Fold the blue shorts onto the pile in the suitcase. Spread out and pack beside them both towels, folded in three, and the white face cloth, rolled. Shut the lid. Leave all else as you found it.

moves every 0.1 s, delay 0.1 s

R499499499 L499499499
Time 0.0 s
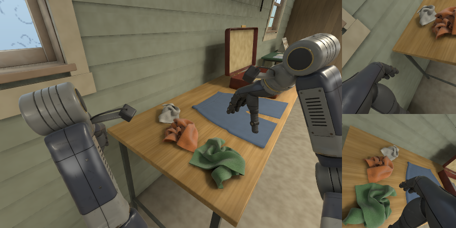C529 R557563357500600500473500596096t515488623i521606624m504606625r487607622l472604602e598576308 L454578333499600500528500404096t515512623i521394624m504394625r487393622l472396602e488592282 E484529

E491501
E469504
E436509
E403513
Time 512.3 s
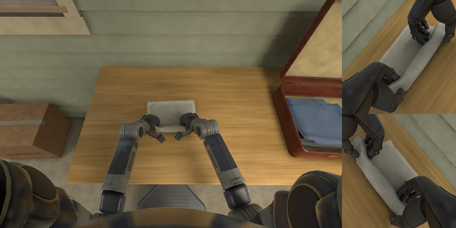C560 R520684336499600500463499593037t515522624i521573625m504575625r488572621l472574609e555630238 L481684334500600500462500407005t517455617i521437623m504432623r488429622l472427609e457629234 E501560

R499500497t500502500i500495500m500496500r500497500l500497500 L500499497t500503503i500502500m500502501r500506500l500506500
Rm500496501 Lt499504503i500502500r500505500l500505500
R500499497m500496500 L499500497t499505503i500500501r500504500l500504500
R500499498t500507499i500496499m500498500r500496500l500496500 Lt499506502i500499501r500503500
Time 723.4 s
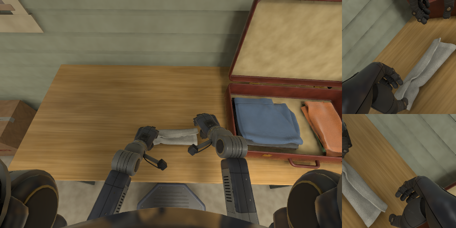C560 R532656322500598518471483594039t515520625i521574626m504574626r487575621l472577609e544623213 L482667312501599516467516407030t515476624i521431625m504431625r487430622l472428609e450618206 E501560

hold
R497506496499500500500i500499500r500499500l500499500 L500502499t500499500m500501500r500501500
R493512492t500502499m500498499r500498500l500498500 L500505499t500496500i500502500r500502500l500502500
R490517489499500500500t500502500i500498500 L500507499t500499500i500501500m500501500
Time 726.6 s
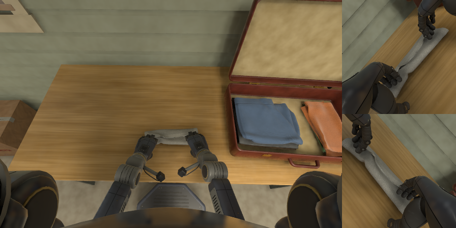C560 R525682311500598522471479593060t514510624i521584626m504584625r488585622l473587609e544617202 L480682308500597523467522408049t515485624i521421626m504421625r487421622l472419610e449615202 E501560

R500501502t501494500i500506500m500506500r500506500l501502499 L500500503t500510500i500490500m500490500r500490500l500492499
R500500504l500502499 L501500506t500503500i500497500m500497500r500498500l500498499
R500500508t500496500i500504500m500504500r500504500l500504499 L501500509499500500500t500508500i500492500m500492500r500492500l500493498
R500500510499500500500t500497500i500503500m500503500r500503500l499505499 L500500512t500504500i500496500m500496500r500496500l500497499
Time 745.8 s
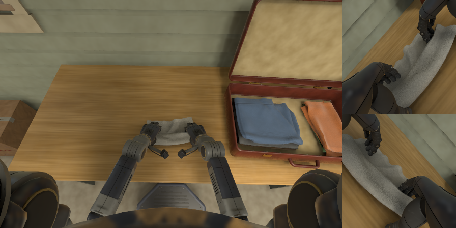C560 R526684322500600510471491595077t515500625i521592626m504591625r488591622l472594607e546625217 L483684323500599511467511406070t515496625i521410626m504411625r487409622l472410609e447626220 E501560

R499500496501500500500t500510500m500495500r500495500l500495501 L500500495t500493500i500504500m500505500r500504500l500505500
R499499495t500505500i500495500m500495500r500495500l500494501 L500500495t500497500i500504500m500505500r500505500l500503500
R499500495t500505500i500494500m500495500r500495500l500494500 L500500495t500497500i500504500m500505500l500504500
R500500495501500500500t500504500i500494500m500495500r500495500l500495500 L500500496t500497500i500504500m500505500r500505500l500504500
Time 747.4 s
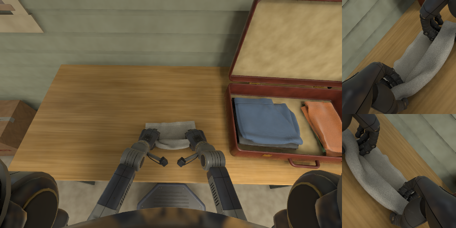C560 R525685317500599514471486595030t515524624i521568625m504568625r488569622l473571609e545622211 L482684318500599514468513406028t515474624i521432625m504431625r487434622l472432609e447623215 E501560

R500500498501500500500t501513497i500493499m500496499r500495500 L499500498t500492498i500506499m500504500r500503500l500502500
R500500498t501513497i500493499m500496499 Ll500502500
Ri500494499m500496499r500498500l500498500 L499500498501500500500t500496499i500504499m500503500r500503500l500503500
R501500498t500506499i500495499m500496500r500497500l500497500 L499500498t500495499i499505499m500503499r500503500l501503500
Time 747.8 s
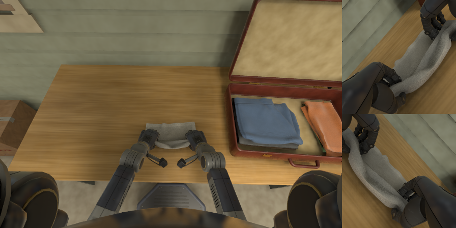C560 R525685317500599515471485595015t516535622i521564625m504565624r488563622l472565609e545621210 L482684317500599515468514407012t516464622i521438624m504436624r487438622l472436609e447623214 E501560

Ri500495499
R501500499501500500500t500504499i500495499m500497500r500497500l500497500 Lt500496500m500502500l500502500
Rt500503499m500497499r500497500l500497500 Lt500498500i500504499r500502500
R500501499t499500501i500497500m500498500 Lt499501501i500503500
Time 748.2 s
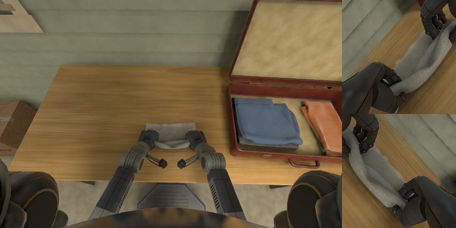C560 R525684316500599516471485594010t516537622i521562625m504562625r488560622l472562609e545621209 L482684317500599516468515407010t516463622i520438625m504438624r487441622l473439609e447622213 E501560

Rt499498501i500498500 Lt499502501m500501500l500502500
Rt499497501r500499500l500499500 Lt499502501i500502500r500502499
Rr500498500l500498500 Ll500502500
Rt499498501 Lt499501500r500502500
Rt499498501i500499500 Lt499502500
hold
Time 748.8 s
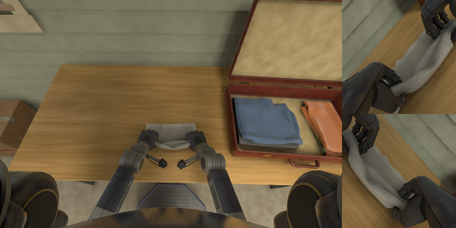C560 R525685316500599516471484594014t516532624i521562625m504561625r488556622l472558609e545621209 L482684317500599516468515407014t516468624i521439625m504439625r487444622l472442609e447622213 E501560

hold
Rr500499500
Rt500499500r500501500l500501500 Lt500501500i500501500r500499500l500499500
R500500500499500500500t500498500i500501500m500502500r500505500l500505500 Lt500502500i500498500m500497500r500494500l500494500
Rt500494500i500505500m500506500r500511500l501509500 Lt500505501i500494500m500494501r500493499l499489500
R500499500t500496500i500504500m500505500r500508500l500509500 L500500500499500500500r500490500l500490500
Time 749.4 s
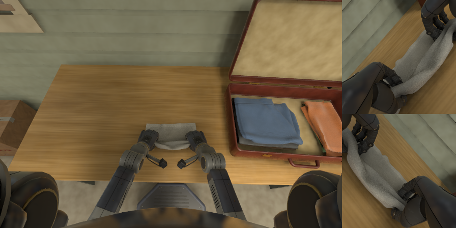C560 R525685316500599515471485595017t515531624i521563625m504562625r488559622l472561609e545621210 L482684317500599516468515407018t515470624i521437625m504437625r487441622l472439609e447622213 E501560

Rt499492500i500507500m500507500r500509500l501509500 Lt499507500i500492500m500493500r500491500l501491500
R500499500499500500500t500495500i500503500m500503500r500505500l500506500 L500499500499500500500t500503500i500495500m500497500l501496500
R500498500t500493500i500506500m500506500r500508500l500508500 L500498499t500506500i500494500m500494500r500492500l501494500
R500498500499500500500t500496500i500503500m500504500r500504500l500504500 Lt500503500i500498500m500497500r500495500l500496500
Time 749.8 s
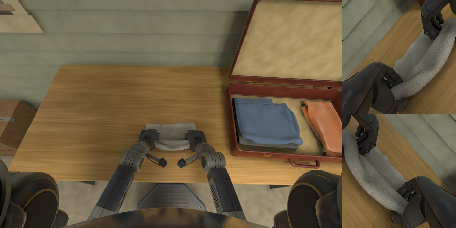C560 R525685316500599514471486595031t515524624i521569625m504569625r488570622l473571609e545621210 L481684317500599514468513406032t515476624i521429625m504431625r487431622l472428610e447622214 E501560

R500497499t500495500i500505500m500506500r500505500l500505500 L500497500499500500500t500505500i500496500m500495500r500494500l500495500
R500495500499500500500 L500496500r500497500
R500492500 L500492500499500500500i500498500
R500488499499500500500i500502500r500501500l500502500 L500488499498500500500i500499500m500498500r500499500l500498500
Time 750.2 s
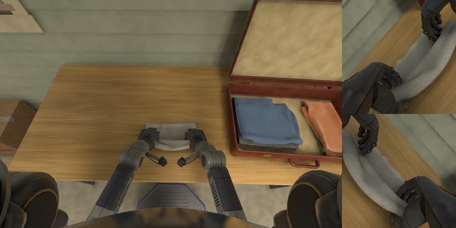C560 R525683317500599513471488595042t515518624i521575626m504576625r488575622l473577609e545621210 L481683317500599513468512406041t515481624i521425625m504425625r487424622l472423610e447623214 E501560

R500484499498500500500r500501500l500501500 L501483500m500499500
R500482500l500501500 L501482500499500500500t500501500m500499500
R500483500499500500500 L500483499498500500500
R500485500498500500500t500501500i500499500r500498500l500498500 L500484500t500499500i500501500m500501500r500501500l500501500
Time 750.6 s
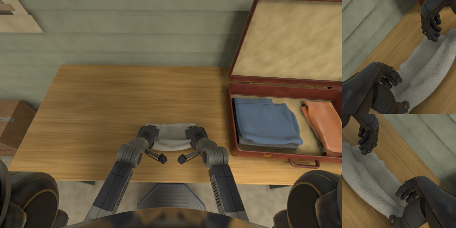C560 R525676317500599511471489595043t515518624i521576626m504576625r488576622l473578609e544621210 L481676317500599511468510406043t515482624i521424625m504424625r487424622l472421610e447623214 E501560

R500489504498500500500m500499500r500499500l500499500 L500488504498500500500t500499500
R500493509498500500500t500500501m500501500r500497500l500497500 L501493508497501500500r500502500l500502500
R499495517497500500500t500504500i500497500m500499500r500498500l500499500 L500495516497500500500t500495500i500503500m500501500
R499496523497500500500t500503500m500497500l500498500 L500497523497500500500t500497500m500503500r500503500
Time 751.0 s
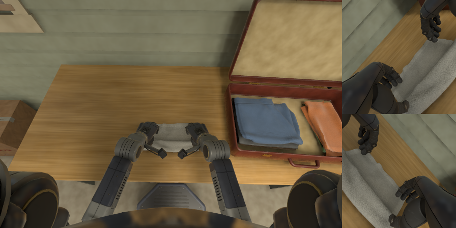C560 R525672319500600507471493595042t515518625i521575626m504576625r488574622l472576609e545623213 L482672320500600507467507406041t515481624i521425625m504425625r487425622l472423610e447624218 E501560

R500497525497500500500t500504499m500499500r500499500 L500498525497500500500t500496500m500502500r500502500l500502500
R501499523t500508499i500496499m500498500r500498500l500498500 L500499523498500500500t500499500i500502500m500503500r500502500
R500500519498500500500t500501500i500499500m499500500 L499500519499500500500t500496500i500502500m500501500l500503500
R500502516t500503500i500497500m500498500r500498500l500498500 L499501515499500500500t500499500m500502500r500502500
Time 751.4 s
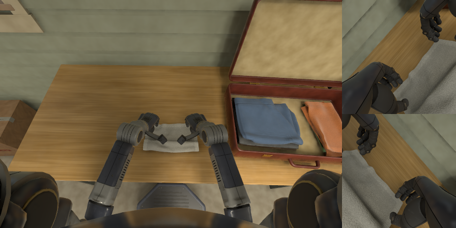C560 R525671329500600503471497596032t515525624i521571625m504574625r488572622l472574609e550628226 L482671330500600503467503406034t515477624i521428625m504428625r487428622l472425610e447628229 E501560

R500503514t500498500i500499500m500497500 L500503513499500500500t500496499i500502499
R500505512499500501500t500502500m500499500r500499500l500498500 L500505512t499500500i500501500m500501500r500502500l500502500
R500506512t500507499i500497499m500499500 L500506511499500500500t500501500m500501500
R500507511t500499500i499500500r500499500 L499506510t500501500i500501500m500502500r500501500
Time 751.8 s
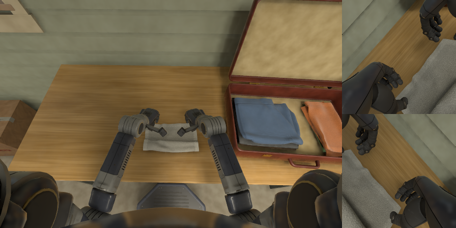C560 R525673336500600501471499596030t515526624i521569625m504572625r488570622l472572609e553630235 L481673336500600502467501406030t515475624i521430625m504429625r487430622l472427610e448630237 E501560

R500507509500500500500t500502500i500498500m500498500l500499500 L499507508t500496500
R500506507t500497501i500500501m500497500r500499500 L500507507500500500500t500501500i500499500m499500500r500501500l500501500
R500505506500500500500t500501500m500501500 L500506506t500496500i500502500m500501500
R500506505499500500500t500506499i500497500m500499500 L500505505t500501500i500501500
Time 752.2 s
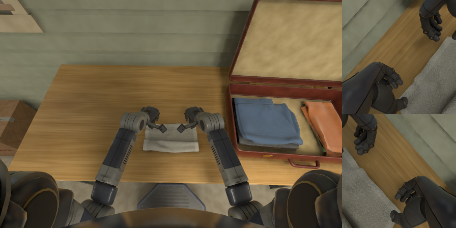C560 R525677340500600500471499596027t515527624i521568626m504570625r488569622l472571609e556631241 L481677340500600500467500406028t515474624i521431625m504431625r487431622l472429610e448630242 E501560

Rt500499500i500500499
Rt500497501i500501500
L500500499
L500500499499500500500
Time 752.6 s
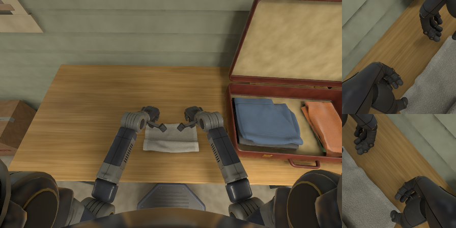C560 R525678341500600500471500596027t515527624i521568625m504569625r488569622l472571609e556631242 L481677341500600501467500406028t515475624i521432625m504432625r487431622l472429610e448630242 E501560

hold
hold
hold
hold
R501499498502497501500
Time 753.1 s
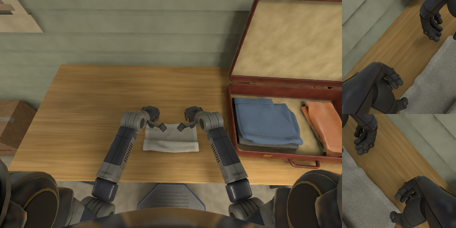C560 R525678341500600500471500596028t515525625i521568625m504569625r488569622l472571609e556631242 L481678341500600500467499406028t515475624i521432625m504432625r487431622l472429610e448631243 E501560

R502498498503495502500
R503497498504494502500
R504498498505493502500
R504498497506492503500
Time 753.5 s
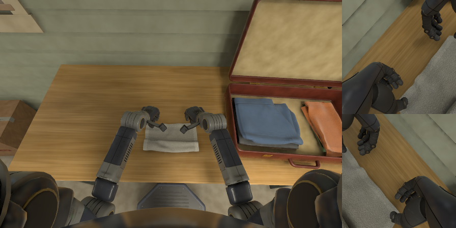C560 R526677341497600504465496594028t515525625i521568625m504569625r488569622l472571609e555630240 L481678341500600500467499406028t515475624i521432625m504432625r487431622l472429610e448631243 E501560

R504497497506491503500
R504497496506490504500
R505497497507489504500
R505497497508488504500
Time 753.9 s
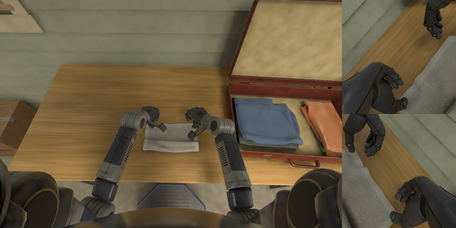C560 R527676340492599512453486587028t515525625i521568625m504569625r488569622l472571609e552630236 L481678341500600500467499406028t515475624i521432625m504432625r487431622l472429610e448631243 E501560

R505497496508488504500
R506497496508488504500
R506497497508487504500
R506496497509487505500
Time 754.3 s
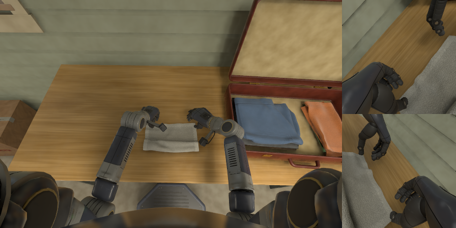C560 R529675339483596521440473575028t515525625i521568625m504569625r488569622l472571609e550630234 L481678341500600500467499406028t515475624i521432625m504432625r487431622l472429610e448631243 E501560

R506496497509486505500
R507496497509486505500
R506496497509487505500
R506497497509487504500
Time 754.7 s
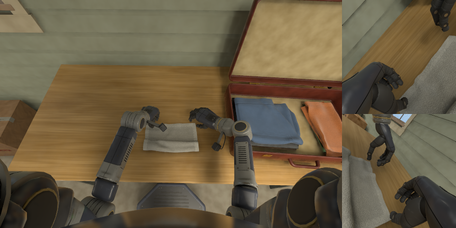C560 R531673338470591529429459557028t515525625i521568625m504569625r488569622l472571609e551630237 L481678341500600500467499406028t515475624i521432625m504432625r487431622l472429610e448631243 E501560

R506497497508487504500
R506497497508487505500
R506497497508488504500
R506497498507489504500
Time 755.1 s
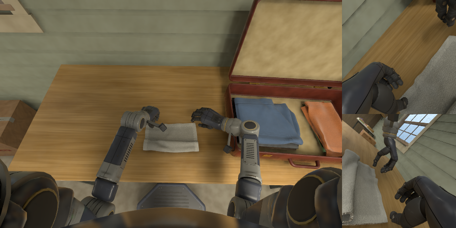C560 R534672338458584534423448536028t515525625i521568625m504569625r488569622l472571609e554631243 L481678341500600500467500406028t515475624i521432625m504432625r487431622l472429610e448631243 E501560

R505497498507489504500
R504497498507489504500
R504497498506490503500
R504498498505492503500
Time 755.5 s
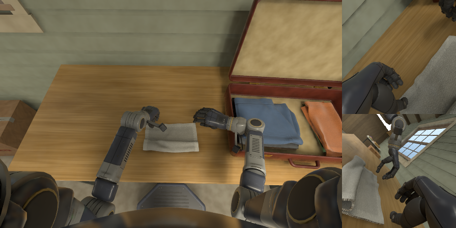C560 R536670337447578535422440516028t515525625i521568625m504569625r488569622l472571609e558630249 L481678341500600500467499406028t515475624i521432625m504432625r487431622l472429610e448631243 E501560

R503498498505492502500
R502498498504493502500
R502498498503495502500
R501499499502497501500
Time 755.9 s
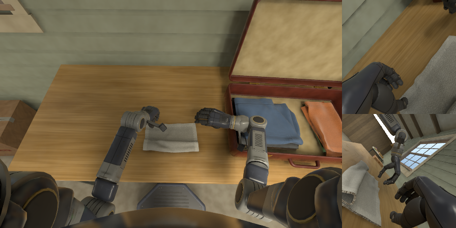C560 R537669336441573534423436502028t515525625i521568625m504569625r488569622l472571609e562630254 L481678341500600500467499406028t515475624i521432625m504432625r487431622l472429610e448631243 E501560

hold
hold
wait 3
R499500498
hold
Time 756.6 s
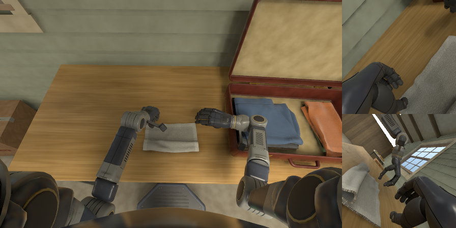C560 R537669336439572533424436499028t515525625i521568625m504569625r488569622l472571609e563629256 L481678341500600500467499406028t515475624i521432625m504432625r487431622l472429610e448631243 E501560

hold
hold
R498498499499502499500t500499500 L499498497t500501500i500499500m500499500r500499500
R497497498498504498500t500498500i500501500m500501500r500501500l500501500 L499496495501500500500t500502500i500498500m500498500r500498500l500499500
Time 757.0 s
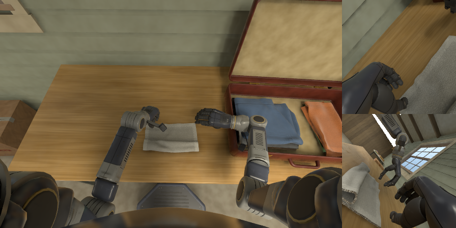C560 R537669336439572533423436499028t515525625i521568625m504569625r488569622l472571609e563629255 L481677341500600500467499406028t515475624i521432625m504432625r487431622l472429610e448631243 E501560

R497496496497505497500 L500495494
R497496496497506497500t500498500i500502500m500502500r500502500l500502500 L500494493t500502500i500498500m500498500r500498500l500497500
R496495496497507496500 L500494493m500498500
R496496496496508496500t500498500i500502500m500502500r500502500l500502500 L500494493t500503500i500497500m500497500r500498500l500497500
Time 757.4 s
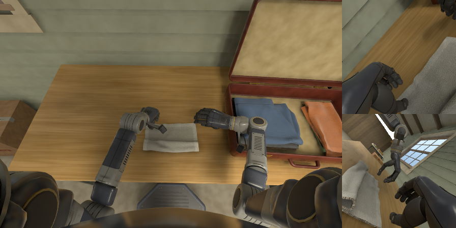C560 R536668335445576535421439509032t515523625i521570625m504570625r488571622l472573609e559630251 L481675338500600500467500406032t515477624i521430625m504430625r487429622l472427610e448630241 E501560

R496496496496509496500 L500495492m500498500
R496496495496509496500t500498500i500502500m500502500r500502500l500502500 L500495492501500500500t500503500i500497500m500497500r500497500l500497500
R495496494495509495500i500502500 L500495491
R494497494495510495500t500497500i500503500m500503500r500503500l500503500 L500495490t500503500i500497500m500497500r500497500l500497500
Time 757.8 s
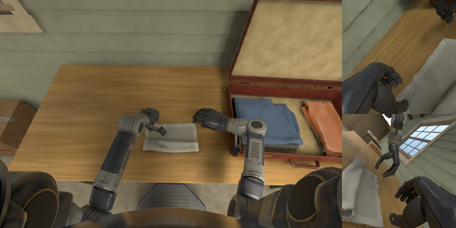C560 R535667334455582536419446523036t515521625i521572626m504572625r488573622l472575609e554631243 L481673335500600501467501406039t515480624i521426625m504426625r487426622l472424610e447630238 E501560

R494497493495510495500 L500495490
R494497493495510495500t500497500i500503500m500503500r500503500l500503500 L500496490501500500500t501504500i500497500m500497500r500497500l501497500
R494498493495511494500 L500497490
R493499492494512494500t501497500i500503500m500503500r500503500l500503500 L500496490t500504500i500497500m500497500r500496500l500497500
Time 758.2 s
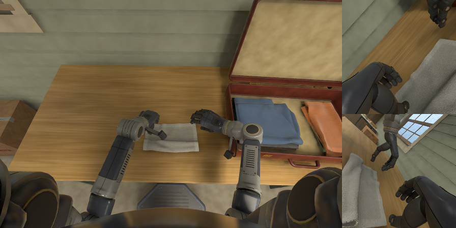C560 R533666331468588535420455540042t514518625i521575626m504576625r488576622l472578609e549630235 L481671331500600502467502406045t515483624i521423625m504423625r487423622l472420610e447629234 E501560

R494498492494512494500m500502500e485495482 L500497489
R494498492494512494500t500497500i500503500m500503500r500503500l500503500 L501498489501500500500t500503500i500496500m500496500r500496500l500497500
R494499492494512494500 L501499489t500503500l500497499
R493499491494512494500t500496500i500503500m500503500r500503500l501503500 L501499489501500500500t500503500i500497500m500497500r500497500l500497499
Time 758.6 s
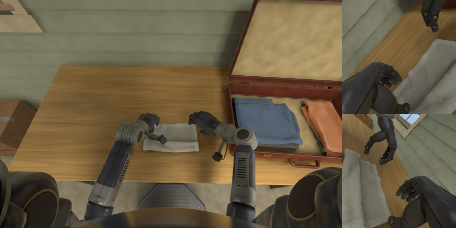C560 R530665328484594531427468560049t515515625i521579626m504579625r488579622l472581609e542627225 L482670326500600503467503406053t515487624i521419625m504419625r487418622l472417609e447628228 E501560

R494500490494513496500t500496500i500503500m500503500r500503500l501503500 L501500488501500500500t500504500i500496500m500496500r500496500l500497500
R494502489494513498500i500503500m500503500r500503500l500503500 L501501487501500500500l500497500
R494504487494513499500t500496500i500504500m500504500r500504500l500503500 L502502486502500500500t500505500i500495500m500495500r500495500l501498501
R494505486494513500500t500496500i500504500r500504500l500503500 L502504486t500503500i500497500m500497500r500497500l500497500
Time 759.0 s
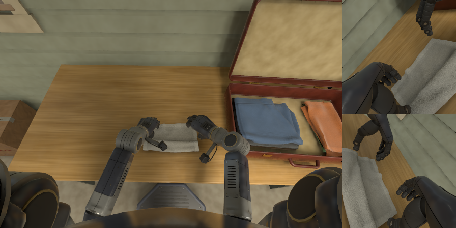C560 R528666324493597525438476575056t515512625i521582626m504582625r487583622l472585609e538624219 L482671322500600505467504406061t515491624i521415625m504415625r487414622l472413609e447627224 E501560

R494506485494513500500t500495500i500505500m500505500r500505500 L502505486501500500500t500506500i500495500m500495500r500495500l501497499
R494507486495512499500 L502505488501500500500l500496499
R497505492497507499500l500502500e499495490 L501503493501500500500
R499501497499502500500e512501496
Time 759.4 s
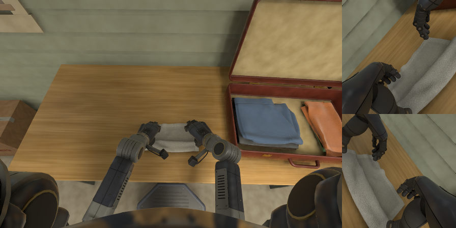C560 R526669318497598517453483587066t515506625i521587626m504588625r487588622l472588609e533619212 L483673317500600507467506406072t515497624i521410625m504410625r487409622l473410609e447624217 E501560

Rl500502500e514503498
R500502498499502500500t500497500i500503500m500503500r500503500l500503499e509501498 L501501499t500503500i500497500m500497500r500497500l499496498
R498506494496507500500 L501503496501500500500
R496508491495511500500t500495500i500505500m500505500r500505500l500505498 L500505494
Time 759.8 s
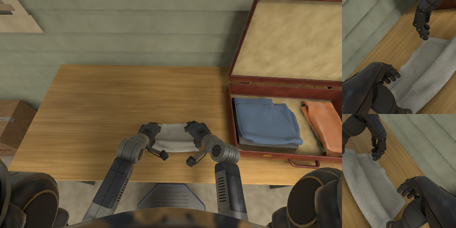C560 R526670317497599516455485588069t515505625i521589626m504589625r487590622l472591609e536620211 L483673317500600507467506406076t515499624i521408625m504408625r487407622l473408608e446624217 E501560

R496508492495512499500i500503500m500503500e490495496 L499506496501500500500i500499500
R497509495495510499500t500498500r500501500l500502499e496498498 L499507498t500499500l500497499
R499509498497506500500e498499500 L500507499t500499500
R500509498m500499500l500501500e499499499 L501506499i500501500m500501500r500501500l500498499
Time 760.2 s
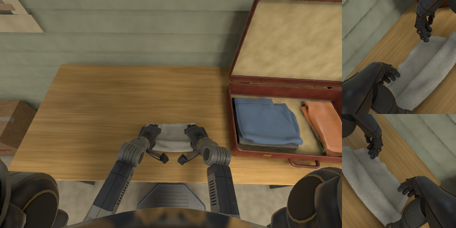C560 R524674314500600508471492595077t515501625i521593626m504593625r487593622l473592608e533618209 L483677315500600508467507406078t515499624i521407625m504407625r487406622l473406608e446623215 E501560

R500509499t500505500i500498500m500498500 L501506499501500500500
R500509499501500500500t500499500i500501500m500499500r500499500l499501500 L500507499t500497500i500502500
R500509499t500504500i500498500m500498500 L500507499t500499500i500501500m500501500r500501500l500501500
R500508498t500499500i499500500m500499500r500498500l500499500 L500506499t500499500i500501500m500501500
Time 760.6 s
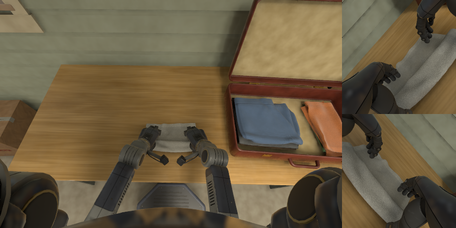C560 R524679314500600509471492595074t515503625i521592626m504591625r487592622l472593608e533618209 L483680315500600509467508406075t515498624i521408625m504408625r487407622l473407607e446623215 E501560

R500508499t500506500i500497500m500498500r500499500 L500506499
R500508500t500499500i500501500m500499500r500499500 L500506500i500501500m500501500r500501500
R500508499t500504500i500498500m500498500 L500506500
R500507499t500499500i500501500m500499500r500499500l499503499 L500505499t500499500m500501500r500501500
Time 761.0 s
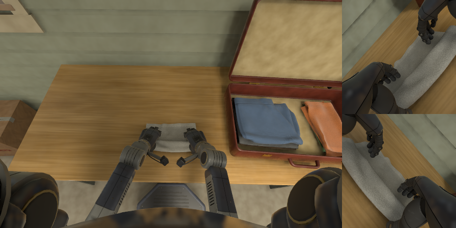C560 R524682314500600509471492595070t515505625i521591626m504590625r487591622l473589609e534619210 L483682315500600509467508406074t515498624i521409625m504409625r487408622l473407607e446623215 E501560

R500506499501500500500t500504500i500498500m500499500l499503499 L500504499
R501504499t500498500i500499500m500501500 L500503500501500500500
R501502500 L500502500
hold
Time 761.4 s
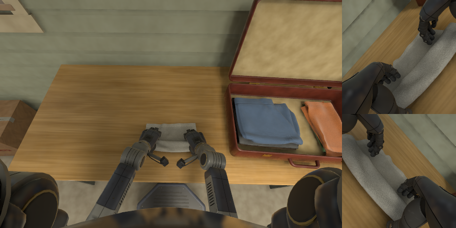C560 R524684314500600509471491595068t515506625i521590626m504589625r488590622l473590609e534619210 L483684315500600509467509406073t515497624i521409625m504409625r487409622l473407607e446623215 E501560

hold
hold
R499500498t500499500r500498500l500501500 L501500498t500497500i500502500r500502500l500501501
Rt500504500i500498500m500498500r500497500l500499500 Lt500493501i500505501m500502500r500503500l500503502
R500500498t500501499m500497500 L500499498t500498500i500502500m500501500r500503500
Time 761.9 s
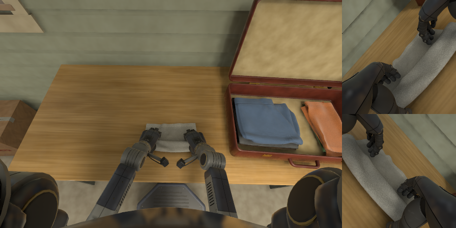C560 R524684314500600509471491595070t515504625i521589626m504590625r488589622l473590609e534619210 L483684315500600509467509406071t515496624i521410625m504409625r487410622l473407608e446623215 E501560

R501500497501500500500t500502499i500496499m500495500r500496500l500497500 L500499497501500500500t500494500i500504500m500502500r500504500l500504501
Rt500499500i500501500m500499500r500497500 L500500497t500502500i500499500m500501500r500505500l500504500
R500499497t500506500i500497500m500498500r500496500l500497500 L500500497t500496500i500502500m500503500r500505500l500504500
R501500497501500500500t500504500i500496500m500497500 L500500497501500500500t500498500i500504500m500503500r500503500
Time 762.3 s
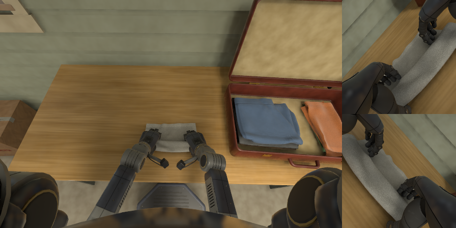C560 R524684313500599510471490595065t515507624i521587625m504586625r488585622l473586609e534618208 L483684314500599510467510406065t515492625i521413626m504412625r487416622l473414609e446622213 E501560

R501500497i500497500m500499500r500496500l500497500 L500500497m500505500r500504500l500503500
R500500497501500500500t501508500i500495500m500497500r500496500l500497500 L500500497t500497500i500505500m500505500
R500500496t500505500i500495500m500495500r500495500l500495500 L499500497501500500500t500496500i500505500m500505500r500505500l500505500
R500500496501500500500t500505500i500495500r500496500 L499500496i500505500m500505500
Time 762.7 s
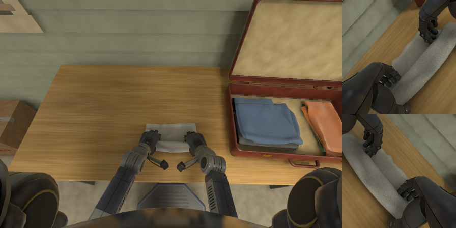C560 R524685312500599512471489595051t515515624i521580625m504582625r488580622l473582609e535617207 L483684313500599512467511406054t515488625i521420625m504418625r487420622l473418609e446622212 E501560

R500500497t500504500i500495500m500495500r500495500l500495500 L500500496501500500500t500496500i500505500m500505500r500505500l500505500
R501500497501500500500i500495500m500495500 L500500497501500500500t500496500i500504500m500505500
R501500497502500500500t500504500i500495500m500495500r500496500l500496500 L500500497502500500500t500496500i500505500m500505500r500504500l500504500
R500500497t500504500i500496500m500495500 L499500497t500496500m500505500r500503500
